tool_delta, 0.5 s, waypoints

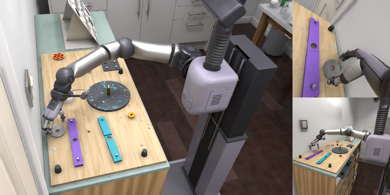R -271 852 733, 0 100 0, -46 0 -89, 66, tips 13 0 105, 19 78 105, 6 78 105, -9 34 55. Base. Camera 898, 6 67 74, 100 -9 0

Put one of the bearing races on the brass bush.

R501499513500500500501t500500500i500500500m500500500r500500500 B500500500
